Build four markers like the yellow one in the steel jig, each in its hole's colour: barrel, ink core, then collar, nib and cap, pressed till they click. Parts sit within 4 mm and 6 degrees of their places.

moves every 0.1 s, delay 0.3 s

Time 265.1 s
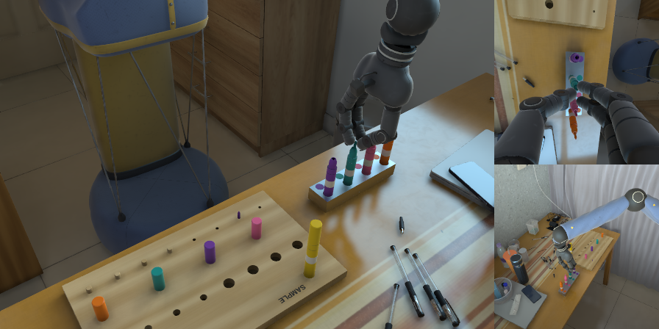C540 R555637436486599509444485582000t500490677i515510678m485510678e462522458

hold
Rt500511495i500488495m500491496
Rt500512494i500489495
hold
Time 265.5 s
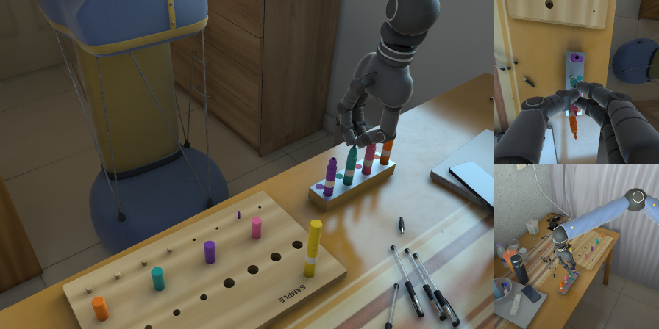C540 R555637436486599509444485582000t500494675i515508677m485506677e462522458

hold
R499500501
hold
hold
hold
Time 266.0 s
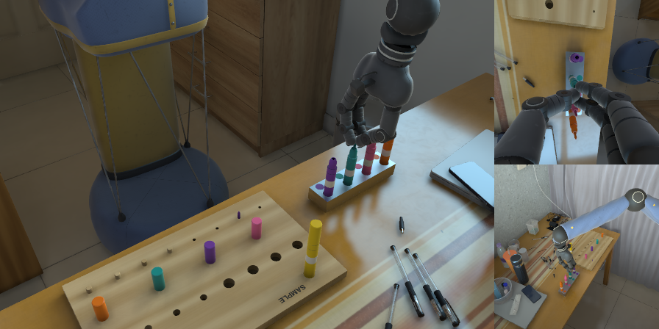C540 R555637436486599509444485582000t500495674i515507677m485505676e462522458

R500503502
R500507502
R500508501
R500508501
R500507502
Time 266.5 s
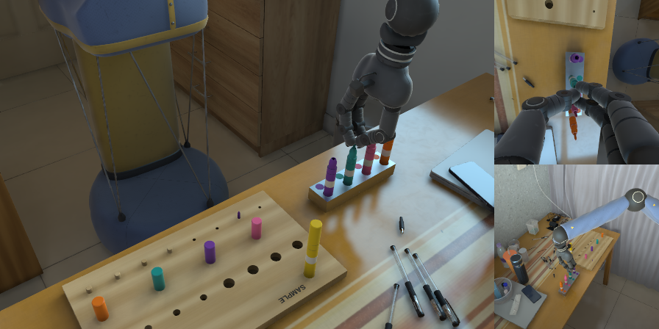C540 R555638436486599509444485582000t500495674i515507677m485505676e462522458

R500507502
hold
hold
hold
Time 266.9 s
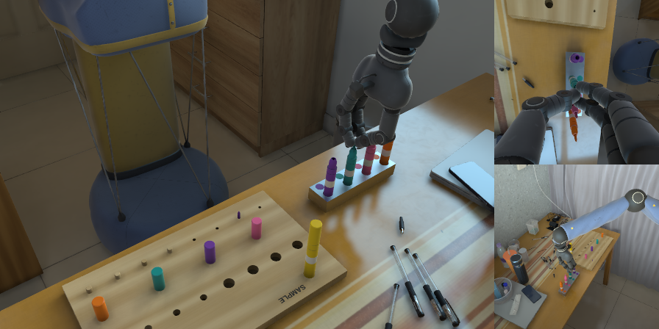C540 R555638436486599508444485582000t500496674i515508677m485505676e463523458

hold
hold
R500503502
R500500502t500510496
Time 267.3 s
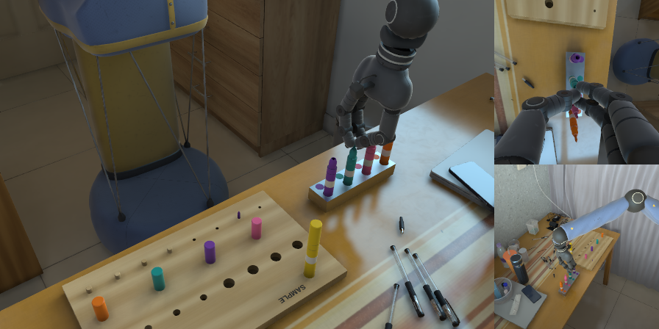C540 R555639436486599508444485582000t500496673i515508677m485505676e463523458

R500498502t500505498i500493497m500496498
R499496502t500495501i500502500m500505501
Rt500488502i500508501m500511502
Rt500487503i500508501
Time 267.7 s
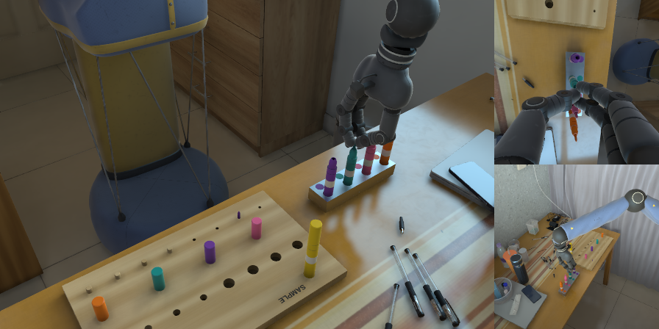C540 R555638436486599509444485582000t500495674i515508677m485505676e463523458

R500498501t500490502m500507501
Rt500496500
hold
R500499502t500501500
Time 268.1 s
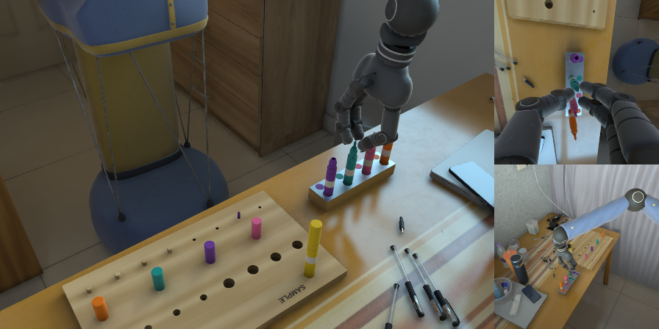C540 R555638436486599509444485582009t500484677i515515678m485515678e462522458

hold
hold
R500495501
R500490501
R499481501
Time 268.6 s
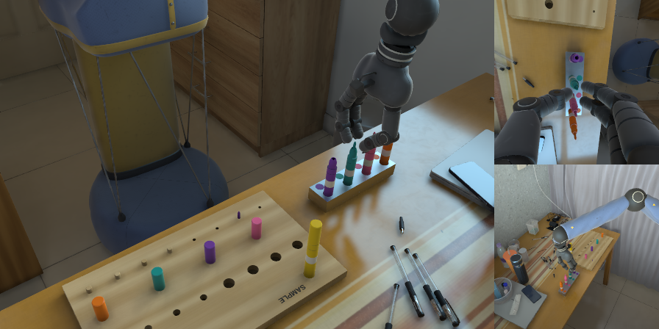C540 R555637436486599509444485582012t500482677i515517678m485516678e462522458

R495476500
R483480495500498500500
R470490490500496499500
R458502486500494498500e460489474
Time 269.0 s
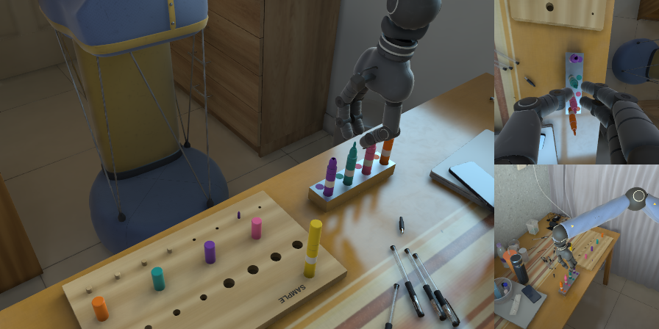C540 R555634436486599509444485582012t500482677i515517678m485516678e461520459

R452510483500491497500e453492470
R451515483500489496500e450496469
R451518483500487496500
R452519484500486496500
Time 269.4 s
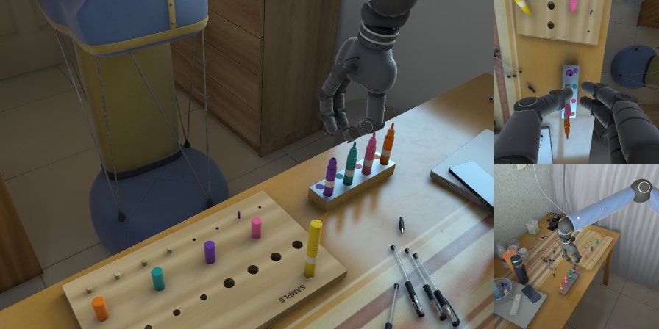C540 R543629431487599507440486579012t500482677i515517678m485516678e449513452

R452521484500486496500
R453523484500487496500e450514473
R456525484500489496500e451523472
R462526486500492497500e461523478
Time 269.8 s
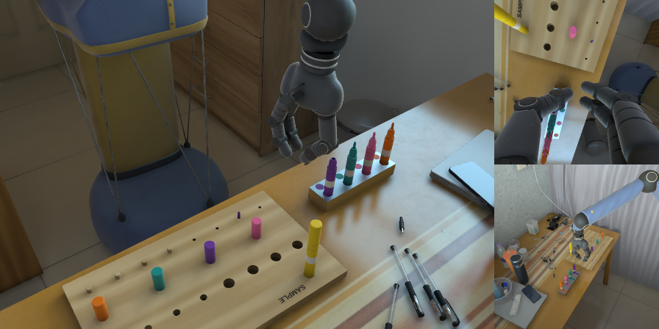C540 R523637424492600505425491566012t500482677i515517678m485516678e426511440

R469527490500494498500
R482523495
R491518498499499500500e495519491
R497511500e497521491
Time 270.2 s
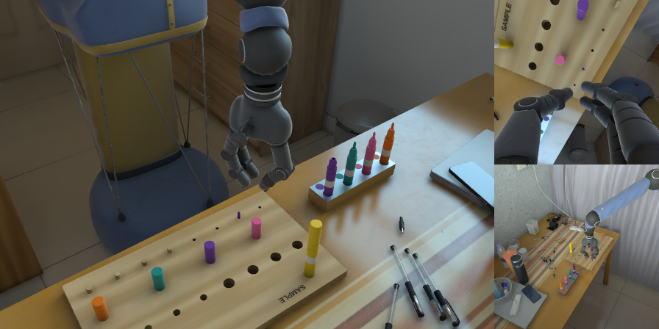C540 R504648416497600504415495553012t500482677i515517678m485516678e405518429

R499505501e498518493
R500502501
hold
hold
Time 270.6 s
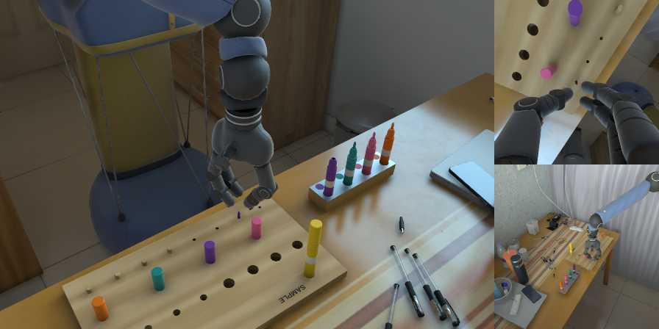C540 R498657414498600504413496550012t500482677i515517678m485516678e400524425

hold
R500499501
hold
hold
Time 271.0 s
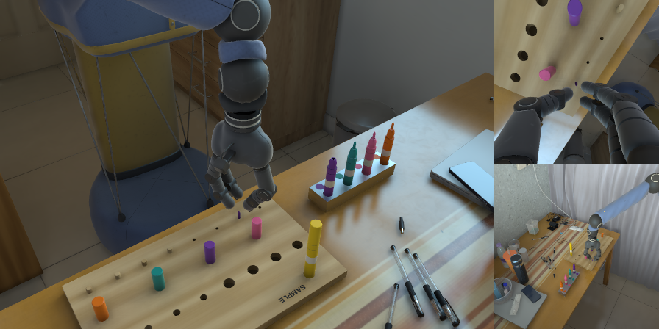C540 R498658414498600504413496550012t500482677i515517678m485516678e400526424

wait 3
R500502501
R499505501
R499507501
R500508501
R500507501
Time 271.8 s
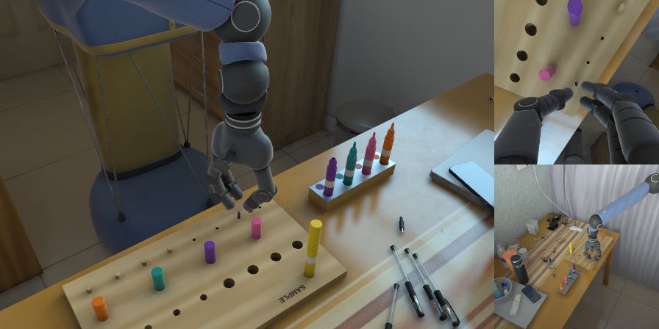C540 R498659414498600504413496550012t500482677i515517678m485516678e400527424

R500505501t500504500i500495500m500496500
R501502502t500505500m500495500
R501500502t500505500i500494500m500495500
Rt500505500i500494500m500495500
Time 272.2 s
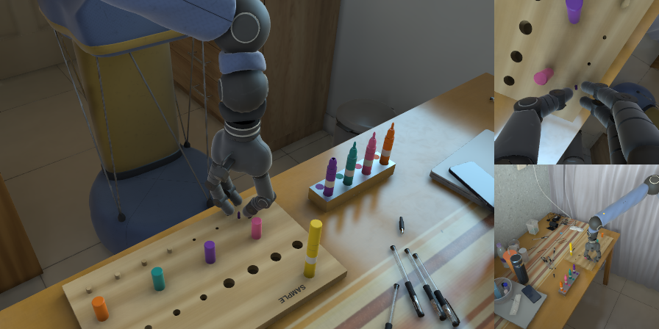C540 R498662414498600504413496550012t500482677i515517678m485516678e400529423

R500499501t500505500i500494500m500495500
Rt500503499i500498499m500498499
Rt500502499i500498499m500498499
Rt500504498i500496498m500497499
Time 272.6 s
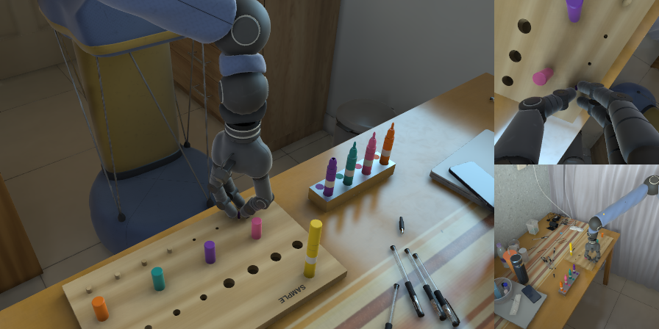C540 R498663414498600504413496550000t500489677i515510679m485510678e400530423

Rt500503499
R500498501
R500496501
R500494501
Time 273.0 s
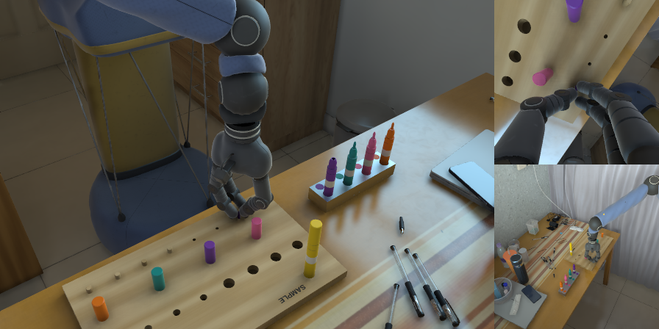C540 R498663414498600504413496550000t500491676i515509678m485507677e400530423

R500492502
R500490502
R500490501
R500492501
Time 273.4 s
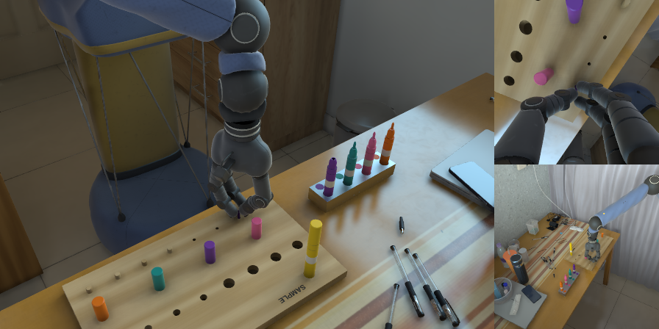C540 R498662414498600504413496550000t500491676i515509678m485506677e400529423

hold
hold
hold
R501495501
